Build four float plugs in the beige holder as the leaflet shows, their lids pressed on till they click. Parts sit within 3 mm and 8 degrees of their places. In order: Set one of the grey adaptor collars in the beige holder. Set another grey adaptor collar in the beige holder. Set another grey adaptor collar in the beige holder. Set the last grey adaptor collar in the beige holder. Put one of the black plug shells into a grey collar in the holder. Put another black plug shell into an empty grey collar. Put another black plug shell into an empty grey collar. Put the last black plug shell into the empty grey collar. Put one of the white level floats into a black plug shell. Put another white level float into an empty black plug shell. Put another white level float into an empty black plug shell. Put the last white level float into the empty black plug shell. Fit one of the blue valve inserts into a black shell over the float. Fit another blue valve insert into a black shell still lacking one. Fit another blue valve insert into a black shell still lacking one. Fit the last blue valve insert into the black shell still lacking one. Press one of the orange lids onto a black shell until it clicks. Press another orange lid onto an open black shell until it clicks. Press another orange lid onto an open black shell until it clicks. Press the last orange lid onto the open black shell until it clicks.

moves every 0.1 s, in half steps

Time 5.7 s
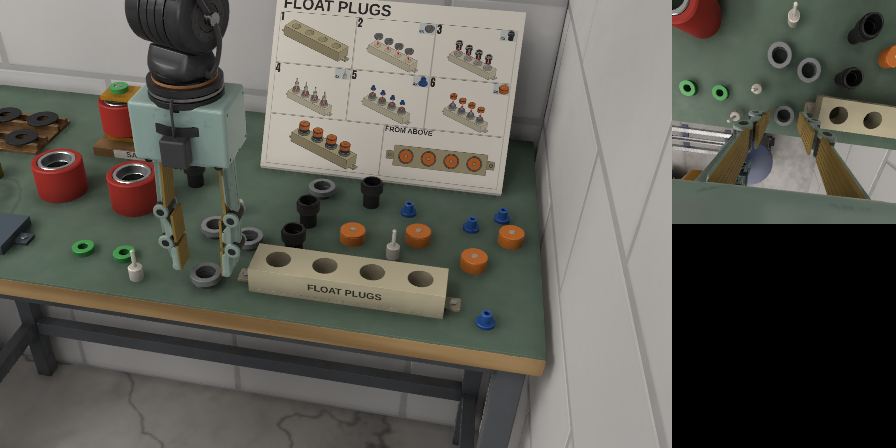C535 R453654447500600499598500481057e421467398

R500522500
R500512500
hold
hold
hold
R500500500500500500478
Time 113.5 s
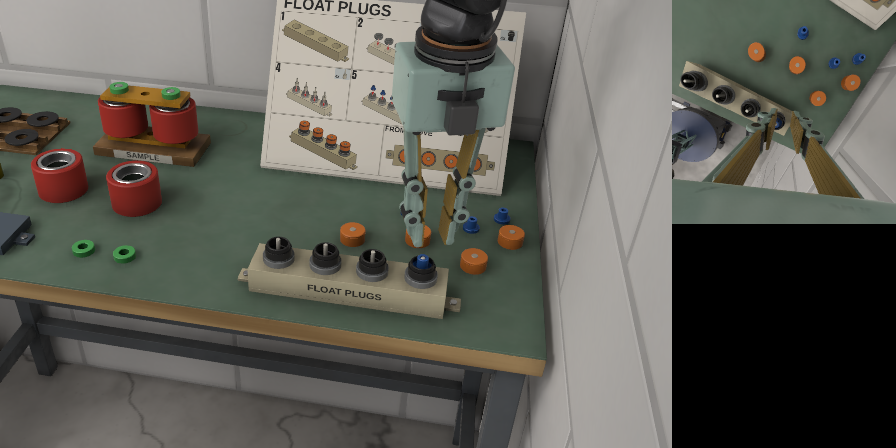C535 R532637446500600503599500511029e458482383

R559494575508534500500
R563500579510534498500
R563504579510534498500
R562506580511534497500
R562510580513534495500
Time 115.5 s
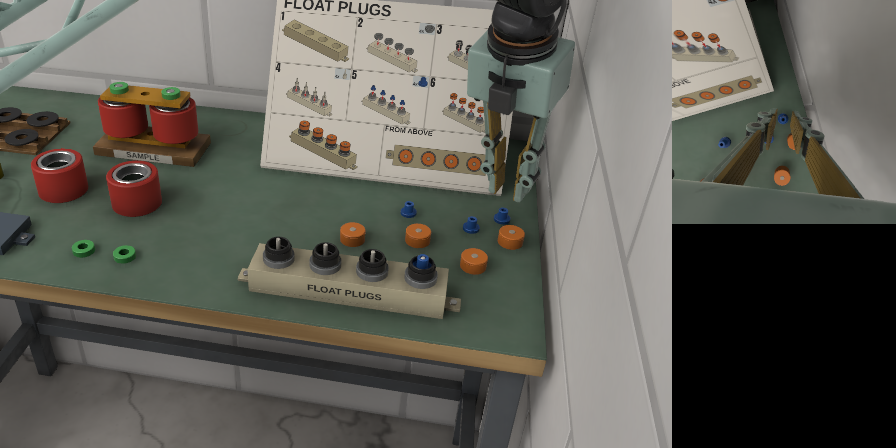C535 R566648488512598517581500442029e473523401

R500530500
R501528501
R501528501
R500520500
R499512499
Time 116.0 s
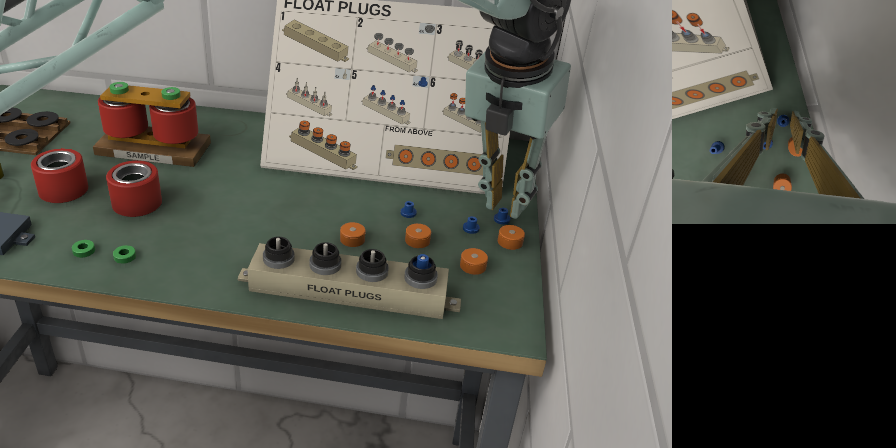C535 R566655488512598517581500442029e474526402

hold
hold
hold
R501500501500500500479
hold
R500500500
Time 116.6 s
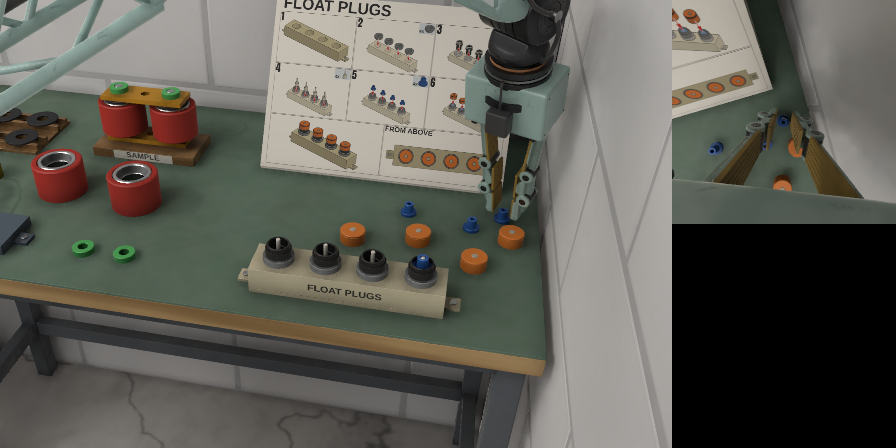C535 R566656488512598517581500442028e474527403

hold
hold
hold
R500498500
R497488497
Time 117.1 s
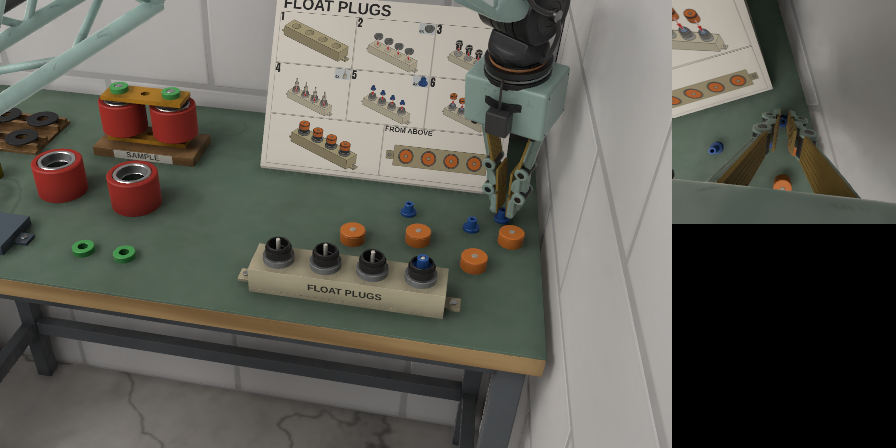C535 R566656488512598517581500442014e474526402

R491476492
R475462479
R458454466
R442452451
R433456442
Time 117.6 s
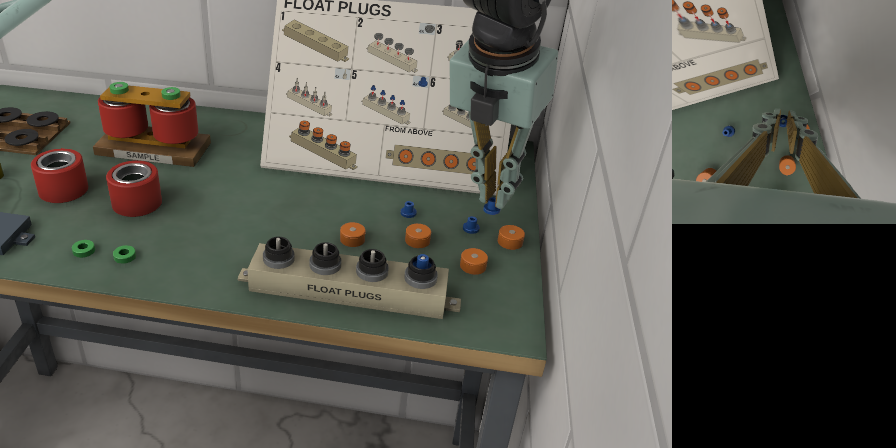C535 R558647481514597518581499442014e468509397

R428462437
R426464435
R425466434
R423470436
R423474436
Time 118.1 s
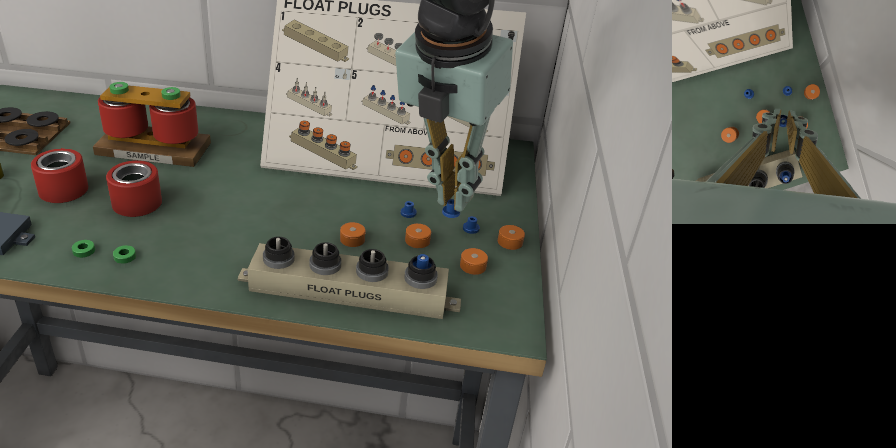C535 R539638465514597519581499442014e456484387

R422476434
R423480433
R425482434
R429490438
R436496445
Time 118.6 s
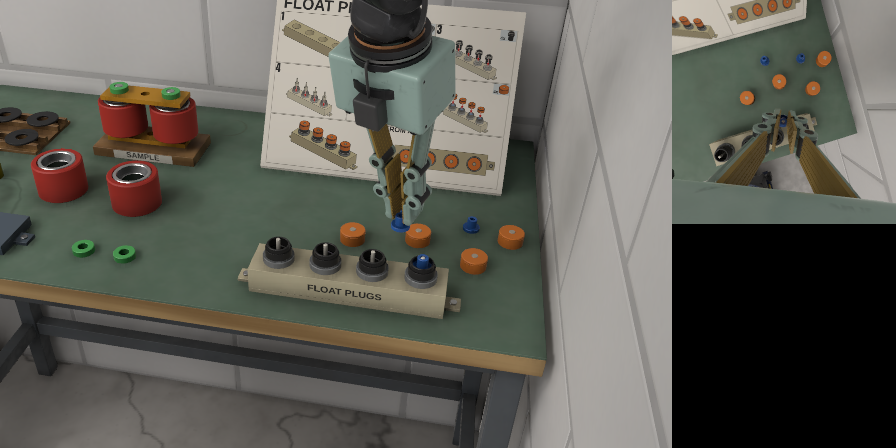C535 R519633448514597518581499442014e444467377

R451508459
R468518473
R485518486
R497514497
R501506501
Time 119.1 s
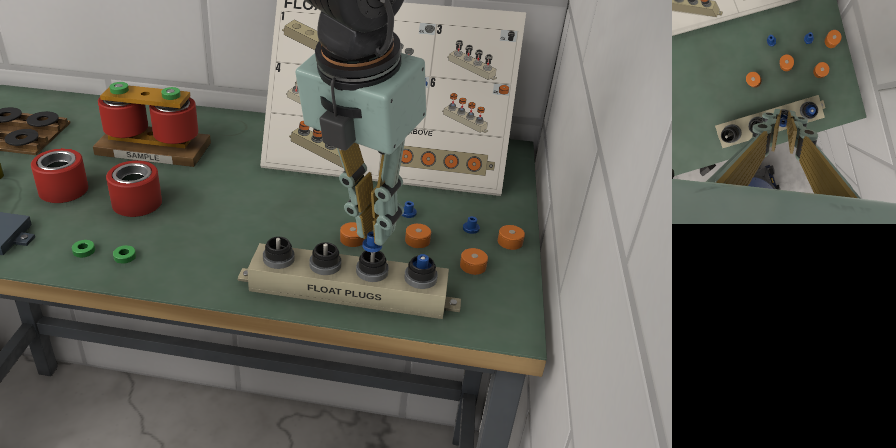C535 R511635442513598517581500442014e442464376

hold
hold
hold
hold
R500502500
R501504501
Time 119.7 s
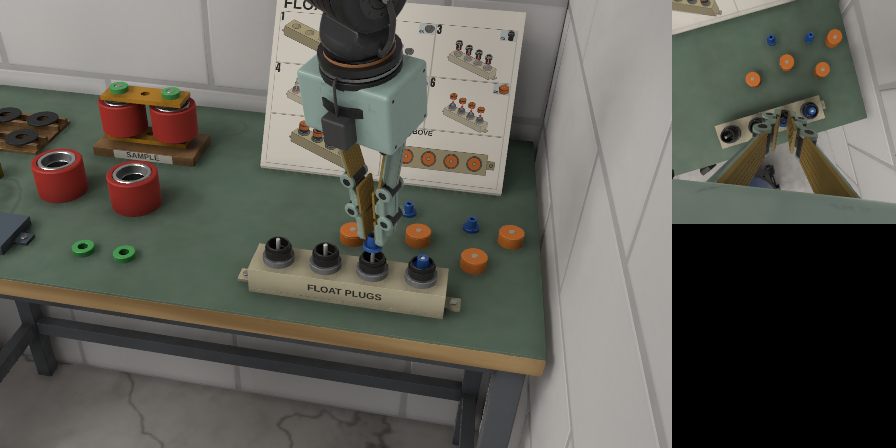C535 R511636442512598517581500442014e442464376

R503508500
R501508499
R500510500
R500510500
R500510500
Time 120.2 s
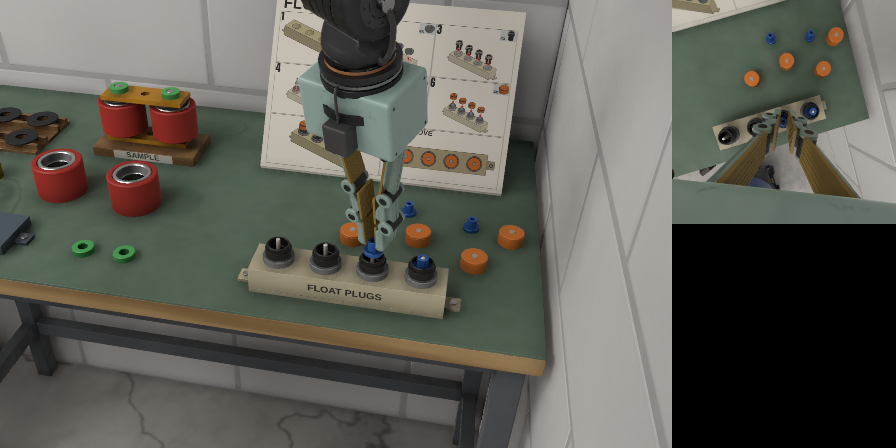C535 R511638442512598517581500442014e443466377

R500510500
R500510500
R500512500
R500510500
R500510500
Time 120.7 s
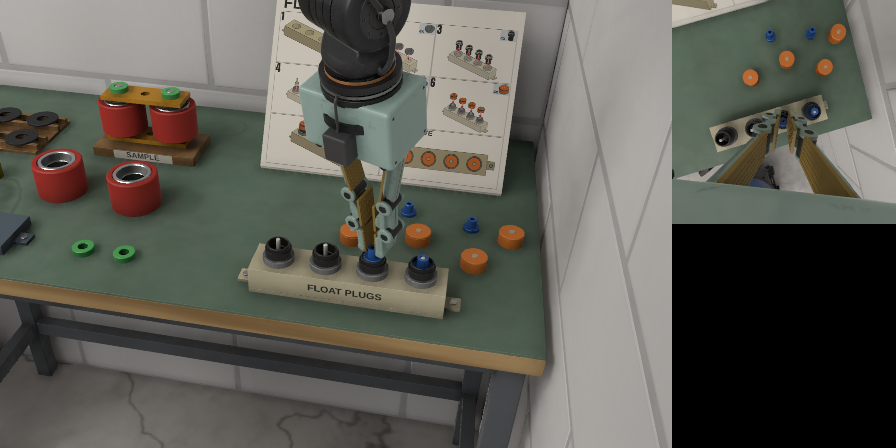C535 R511640442512598517581500442014e444467378

R500508500
R500506500
R500502500500500500510
hold
hold
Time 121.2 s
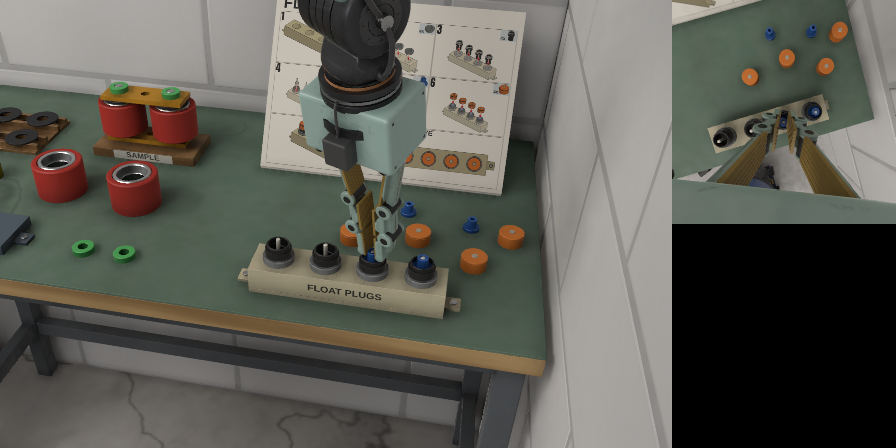C535 R511642442512598517581500442018e445468378

hold
hold
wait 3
R501486501
R507472507499500501505
R525468526496500504500
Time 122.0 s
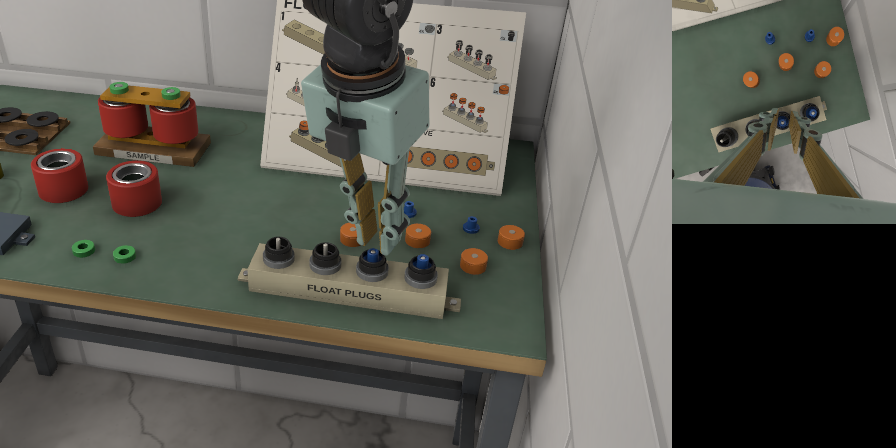C535 R512638443512598516581500442024e444467377

R547480547493500504500
R561492561492500506500
R564496563493500504500
R567502566494500503500
R567508566494500503500
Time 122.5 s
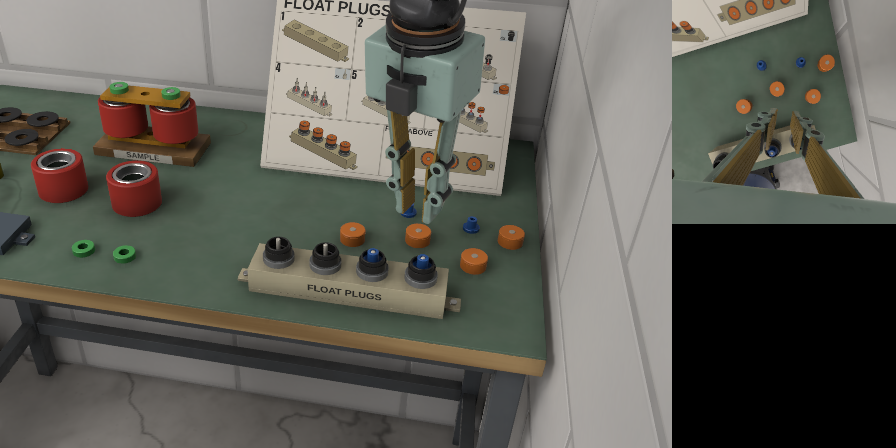C535 R528636458506599509581500442029e452479386

R565510565496500502500
R565512565496500502500
R564516566496500502500
R565520565496500502500
R562526562497500500500
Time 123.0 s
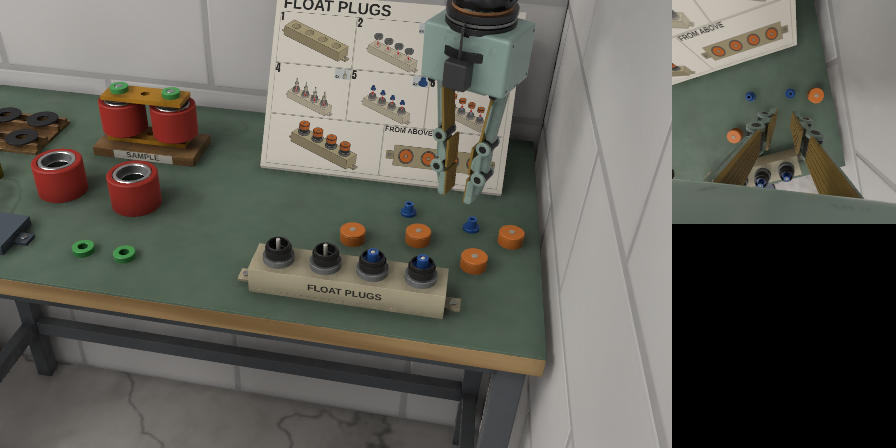C535 R545639475501600502581500442029e463504398

R557530556499500501500
R542534543499500501500
R528536526497500500500
R512524514
R504516507
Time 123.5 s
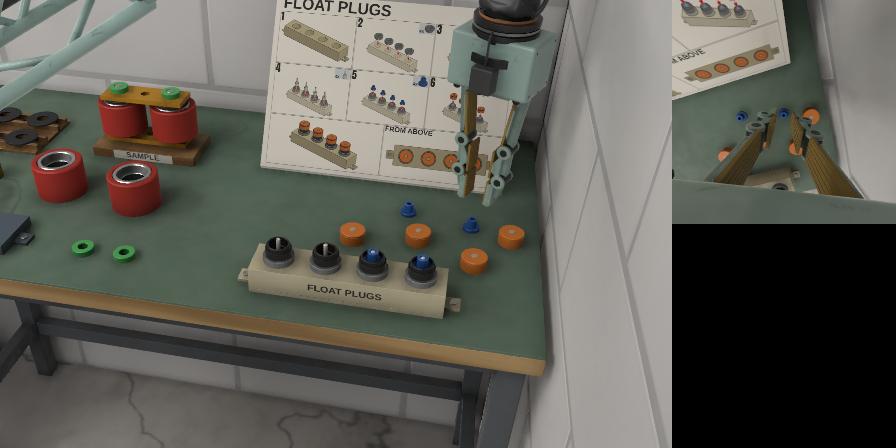C535 R553646482499600499581500442029e471528406

hold
hold
hold
hold
R500514500
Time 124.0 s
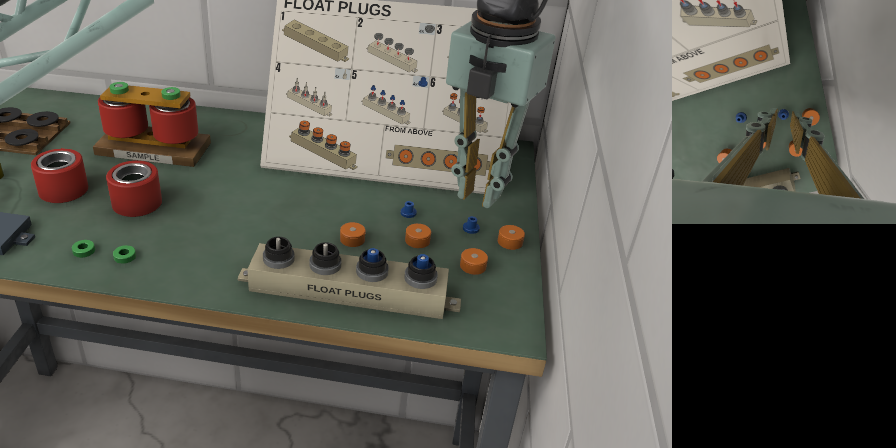C535 R553647482500600500581500442029e471527406

R500526500
R500532500
R500530500
R500528500
R501528501
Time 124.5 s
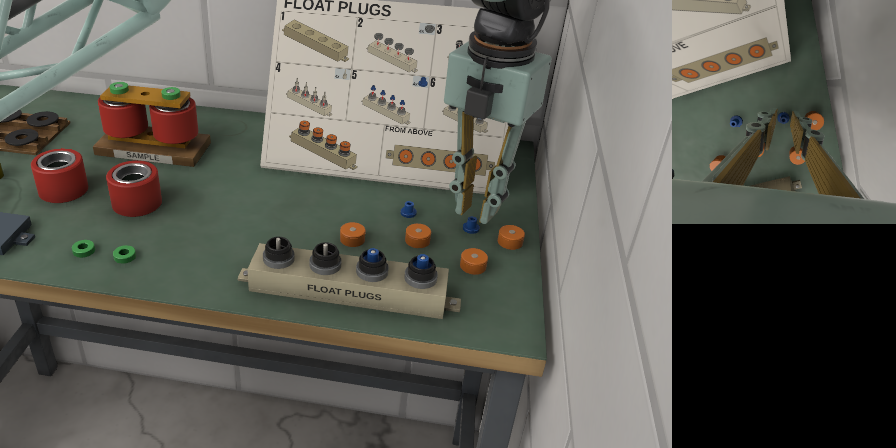C535 R553655482500600499581500442029e472530407

R501520501
R500510500
hold
R500500500
hold
R500502500500500500479
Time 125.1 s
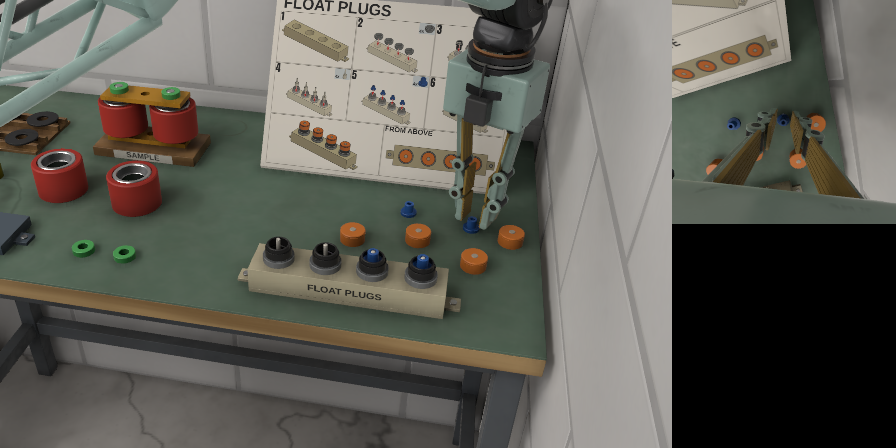C535 R553657482500600500581500442029e472532407

hold
hold
hold
hold
hold
R500498500
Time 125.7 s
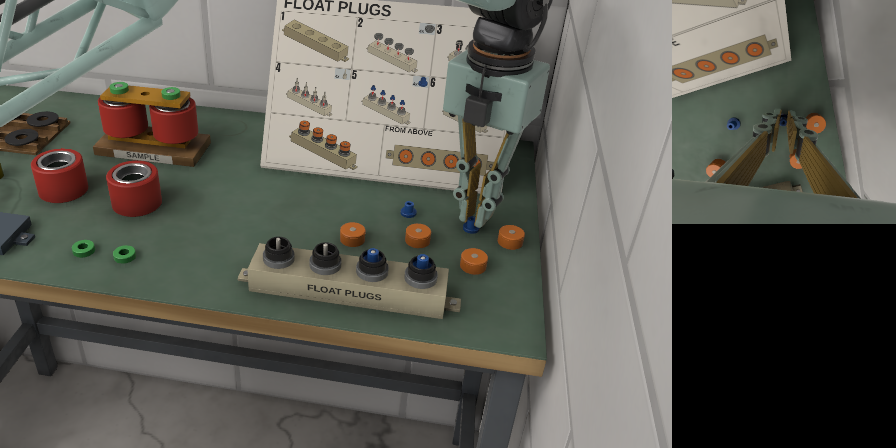C535 R553657482500600500581500442013e472532407

R496488499
R488476492500500500504
R470464480
R452458469
R437456459
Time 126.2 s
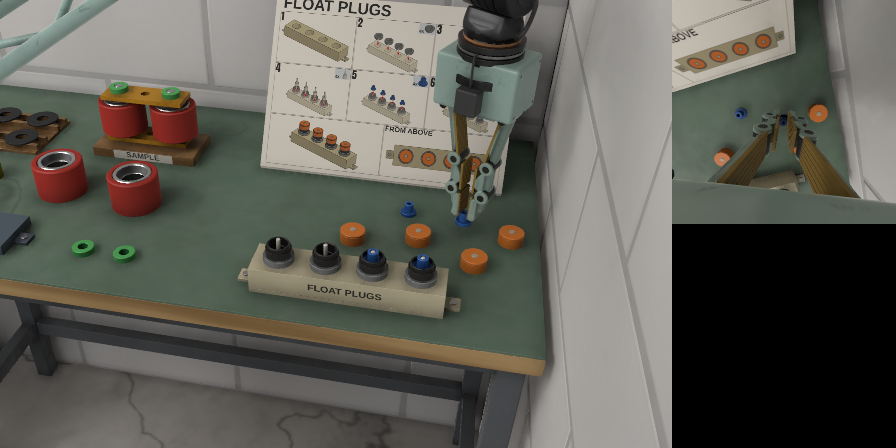C535 R548651479501600501581499442013e468519404

R429458455
R427462452
R425464451
R426468450
R425470448
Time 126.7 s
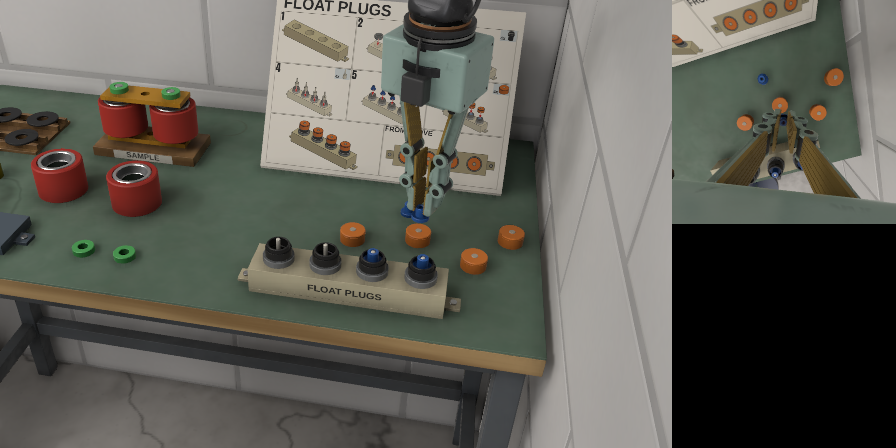C535 R529641467502600501581499442013e456493397

R424472450
R424472450
R424476450
R424480450
R425486451
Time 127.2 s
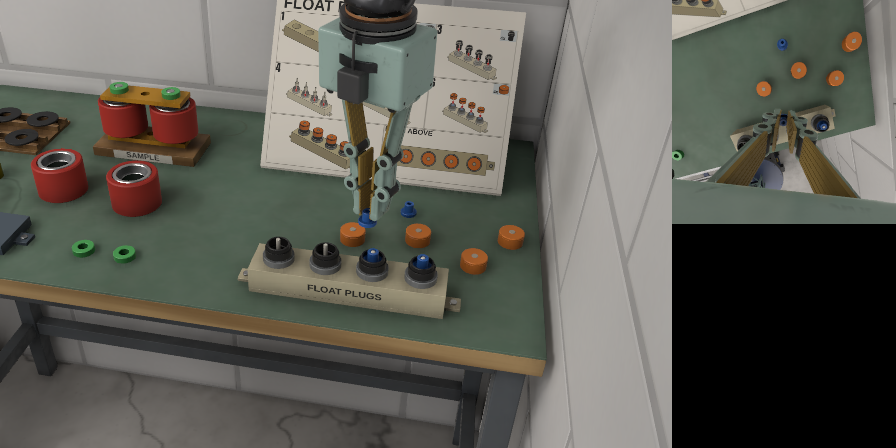C535 R508635454502600501581499442013e443474388

R432492455
R447502466
R465514478
R484516491
R496514496
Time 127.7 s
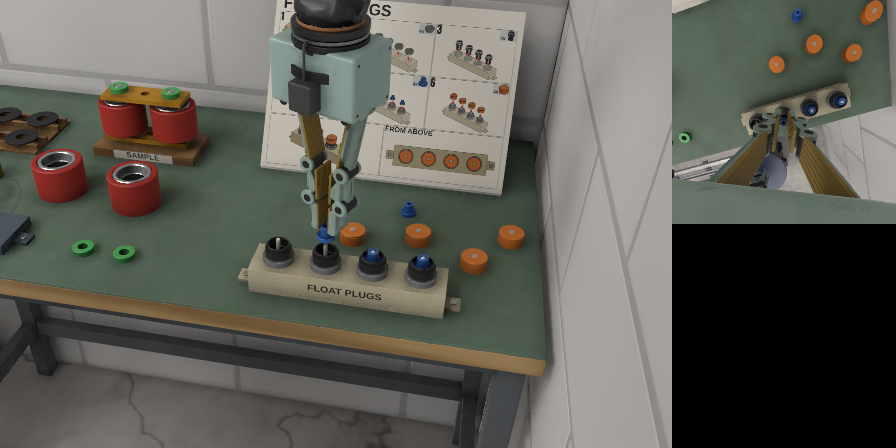C535 R496636446501600500581499442013e438468385

hold
hold
hold
hold
R501504501
R500506503
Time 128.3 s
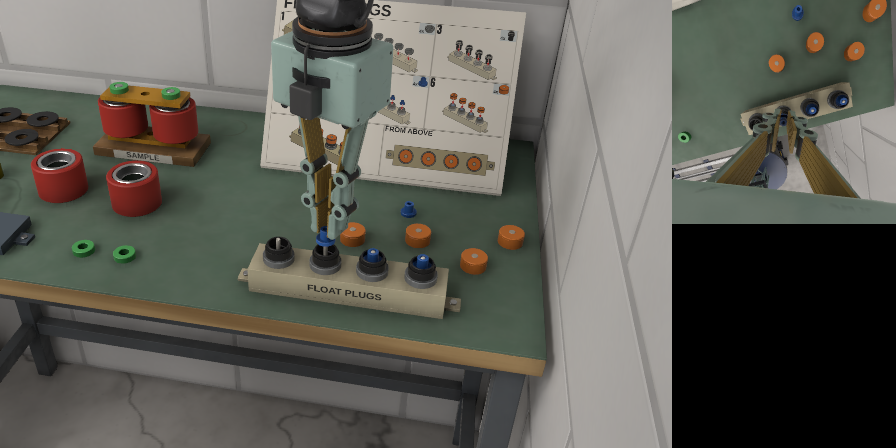C535 R496636446500600500581500442013e438469386

R500510503
R500510500
R500510500
R500510500
R500510500
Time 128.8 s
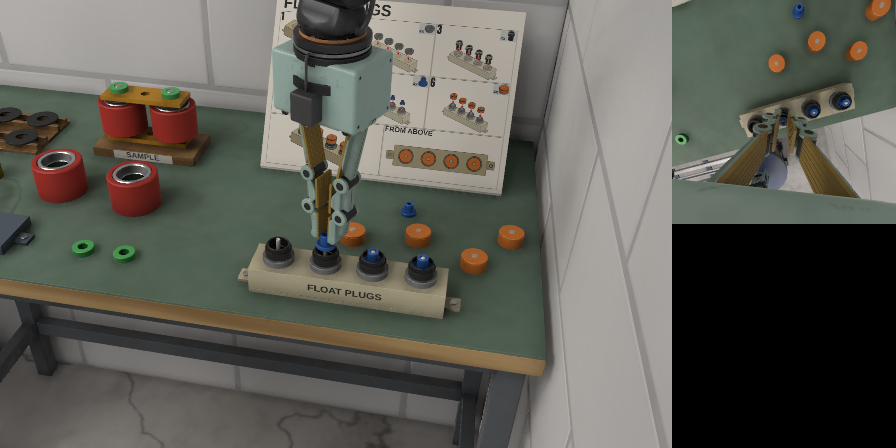C535 R496639447500600500581500442013e439470387

R500510500
R500510500
R500510500
R500510500
R500510500
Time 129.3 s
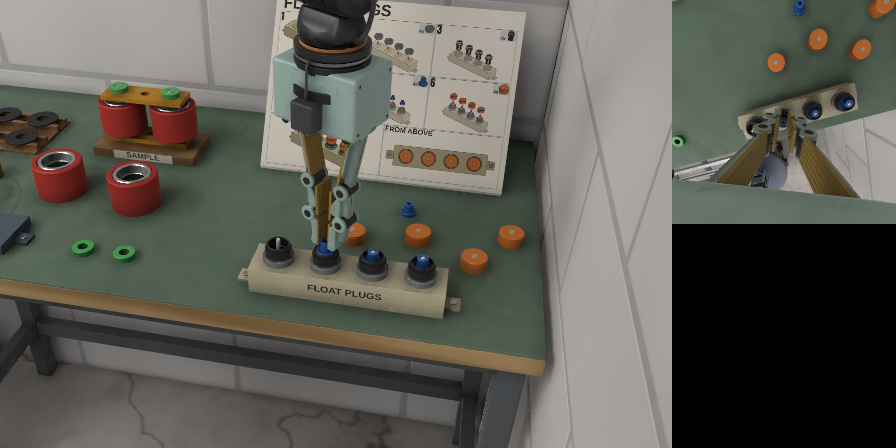C535 R496642447500600500581500442013e440471388

hold
R500504500500500500511
hold
hold
hold
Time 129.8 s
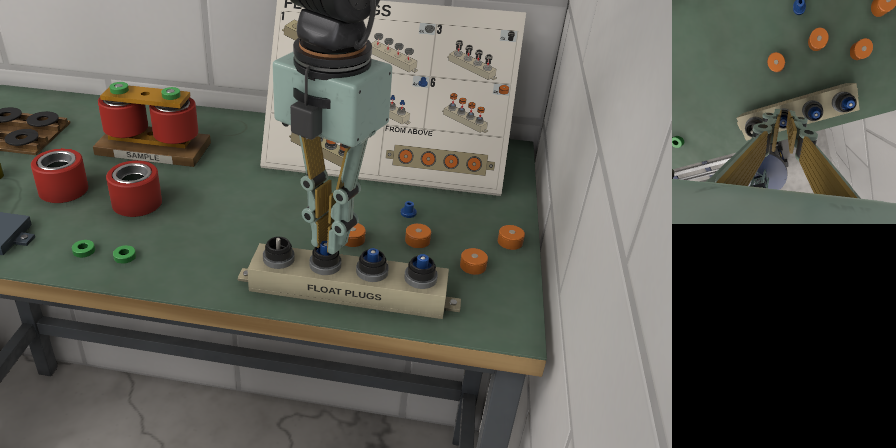C535 R496643447500600500581500442013e441472388

hold
hold
hold
hold
R501486501
R506472508500500500505
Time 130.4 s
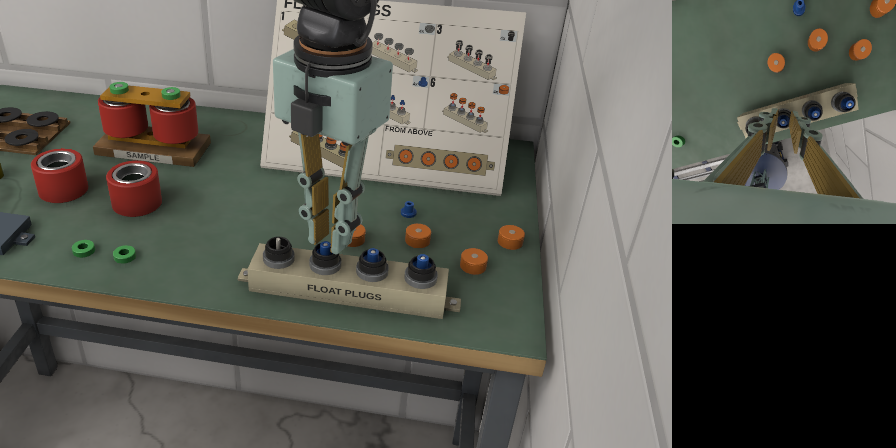C535 R496641447500600500581500442024e440471388

R521468531
R537478554
R549490568
R550496572
R551502574
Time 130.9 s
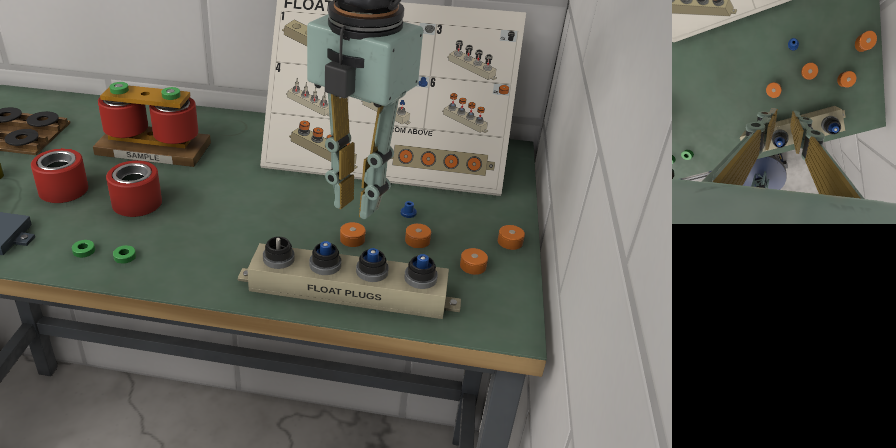C535 R506636459499600499581500442029e443478393

R553506575
R553508572
R551512574
R550516572
R550518572
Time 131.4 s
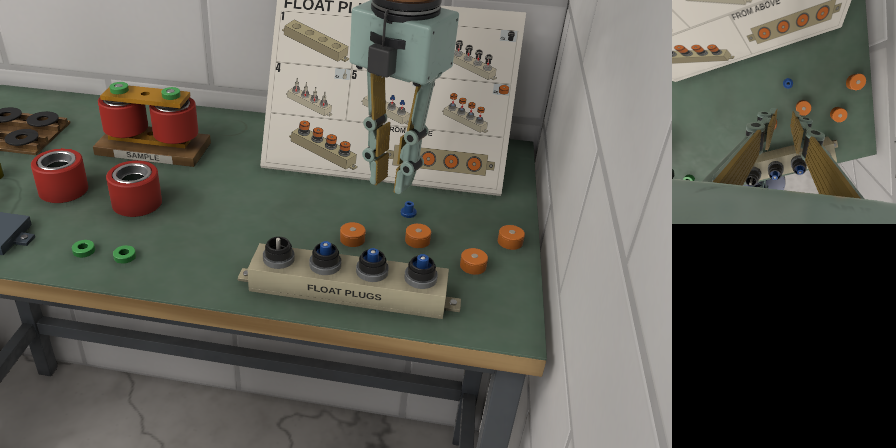C535 R520638480499600498581500442030e451495404

R550522569
R546528565
R534532549
R522532532
R512524514
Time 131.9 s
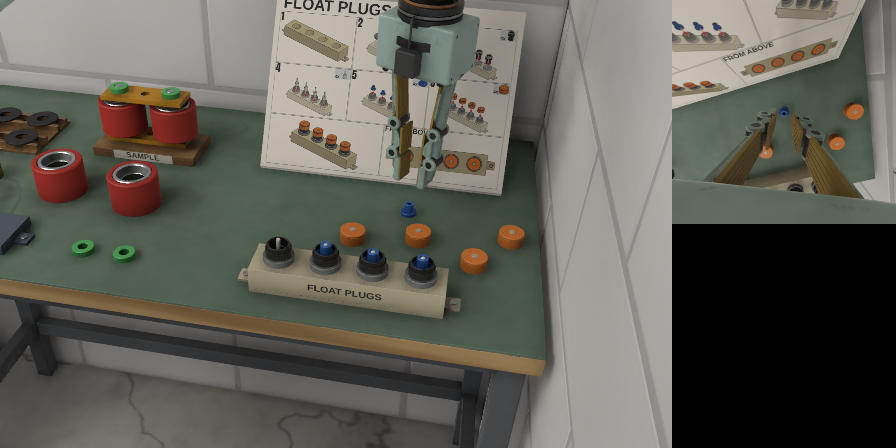C535 R529644492499600498581500442029e457515412

R506516506
hold
hold
R500512500
R500524500
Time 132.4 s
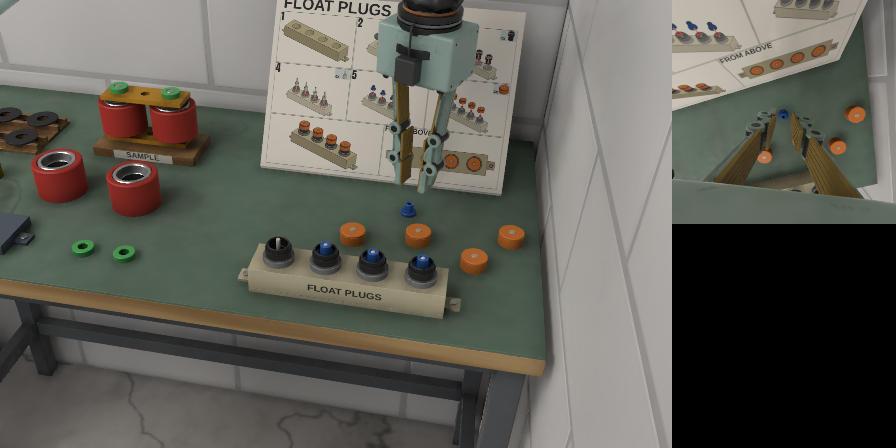C535 R530648493500600500581500442030e457515412

R500534500
R499532499
R500530500
R500528500
R500520500
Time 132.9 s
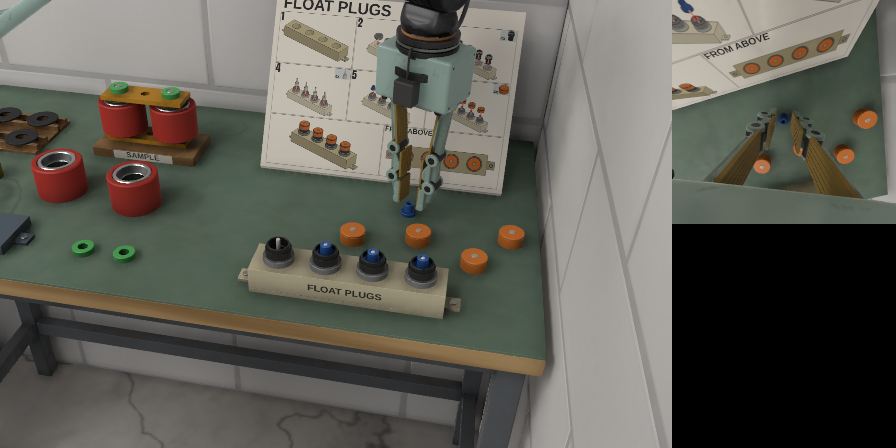C535 R530655493500600499581500442029e459519414

R500510500
hold
R500502500500500500479
hold
hold
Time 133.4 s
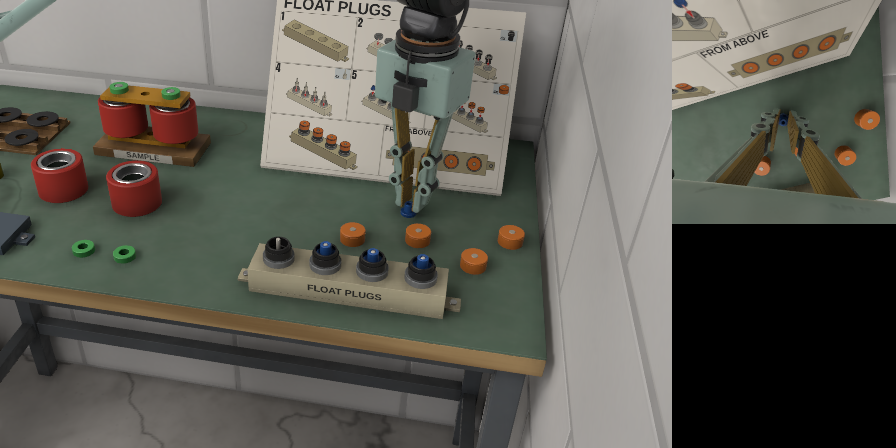C535 R530657493500600500581500442014e459520414

hold
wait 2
R500498500500500500495
R497488497
R488476492
R474462478
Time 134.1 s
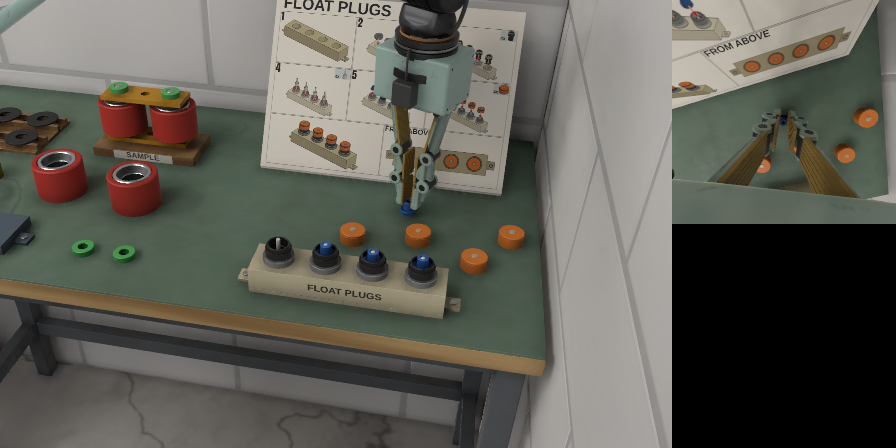C535 R529655492500600500581500442014e458517413

R458458463
R445458451
R439460445
R438464444
R436466442
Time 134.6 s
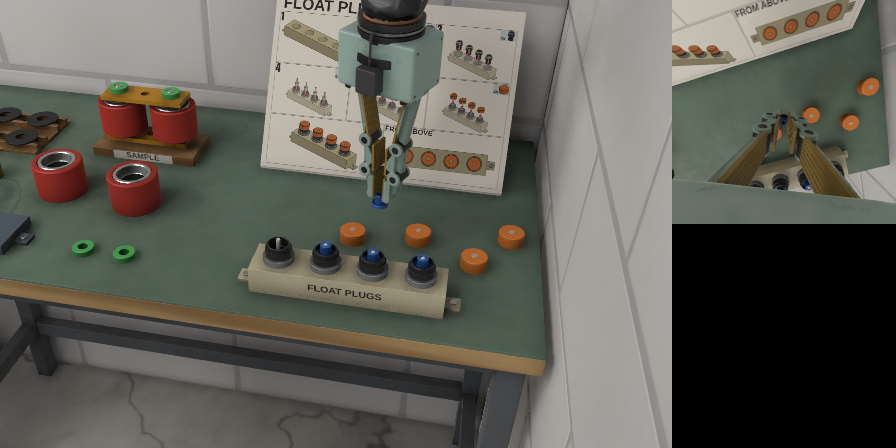C535 R515644480502600501581499442014e449495405

R436468442
R435470441
R435472441
R435474441
R436476439
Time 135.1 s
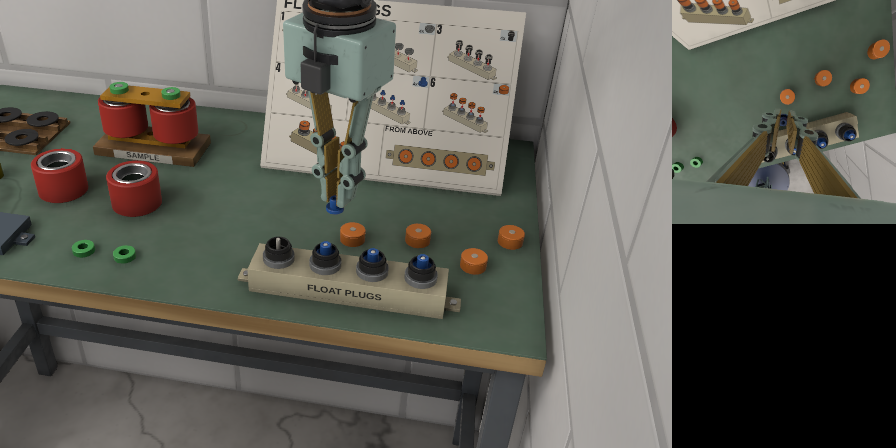C535 R498637465502600501581499442014e438476395

R436480439
R436484442
R439492445
R452504457497500503500
R468514473
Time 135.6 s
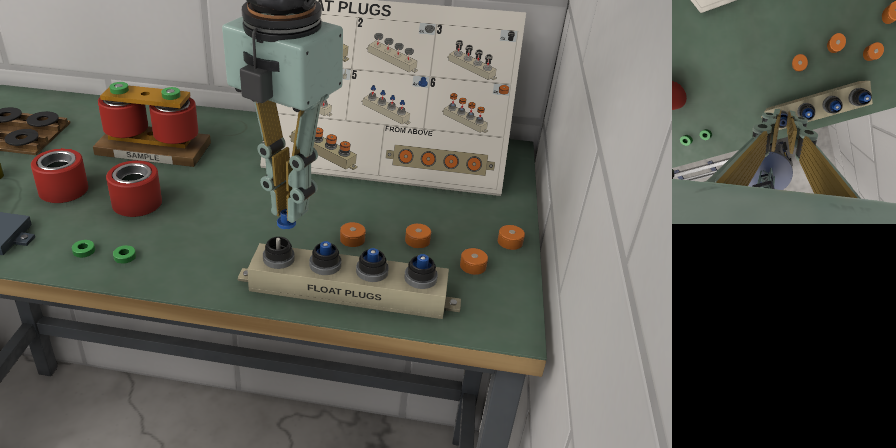C535 R482634451502600501581499442014e429463387

R484516488
R497512497
hold
hold
R500500500
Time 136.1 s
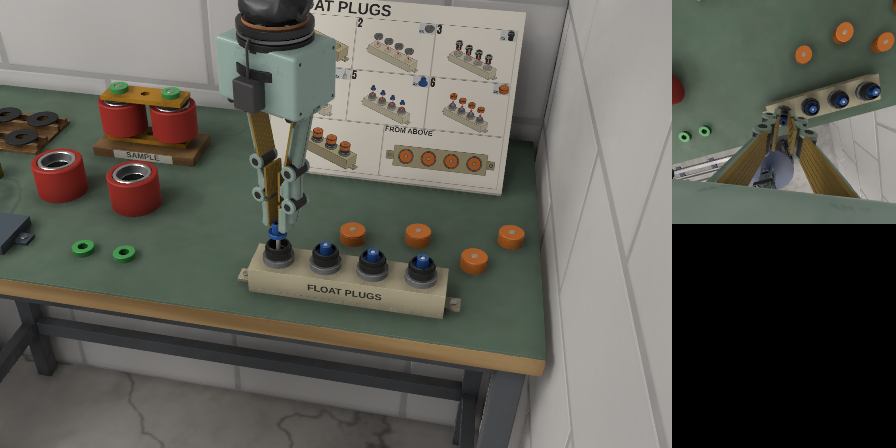C535 R480636449500600500582500442014e429464388

hold
hold
R500502500
R500506500499500499500
R500508500
R500510500
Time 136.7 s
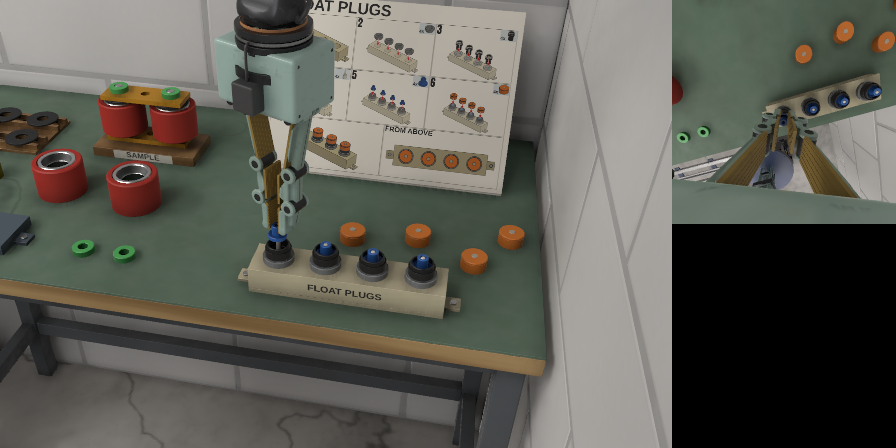C535 R480637449501600499581499442014e429465389

R500510500
R500510500
R500510500
R500510500
R500510500
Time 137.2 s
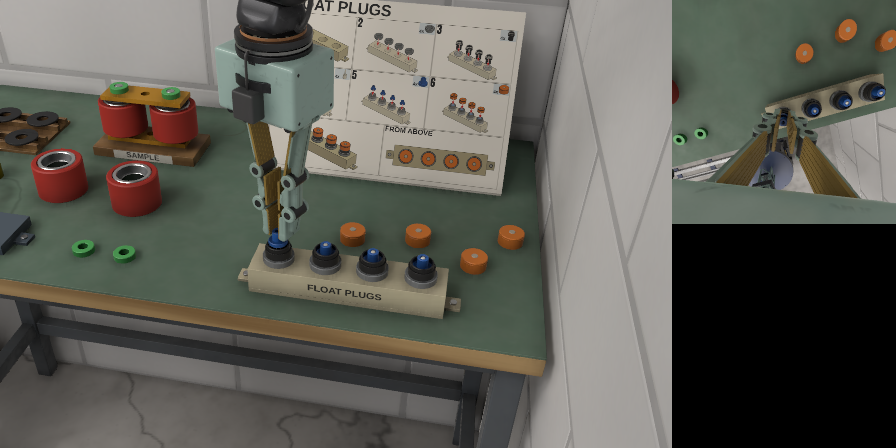C535 R480640449501600499581499442014e430466390

R500510500
R500510500
R500512500
hold
R500504500500500500510
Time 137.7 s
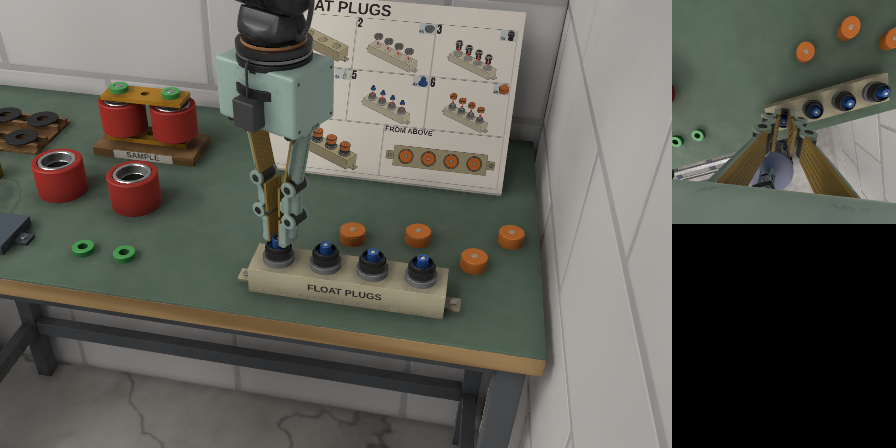C535 R480643449501600499581499442014e431468391

hold
hold
hold
hold
hold
R504488501501502501500
